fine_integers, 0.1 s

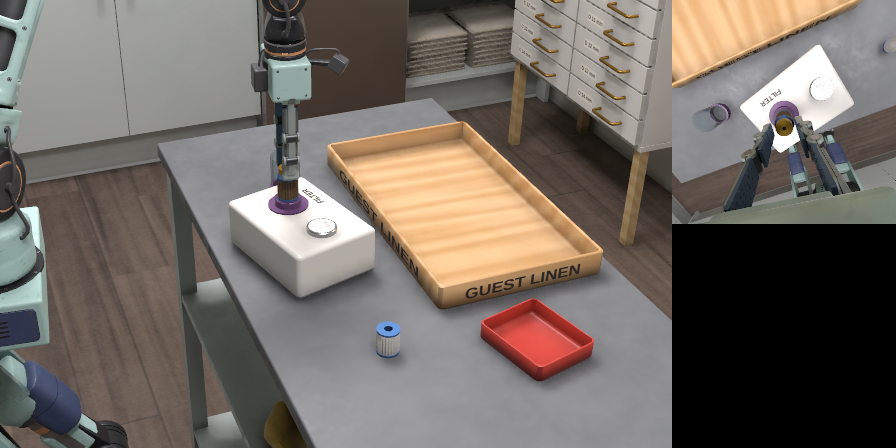R 493 83 167, -1 0 -100, -1 -100 0, 38. Base. Camera 191 -1383 974, 21 82 -53, 97 -25 0
49305,8330,16660,31401,-195,-113,3816,0,0,0

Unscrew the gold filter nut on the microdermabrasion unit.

49378,8290,16664,31381,-325,-110,3816,2,1,0
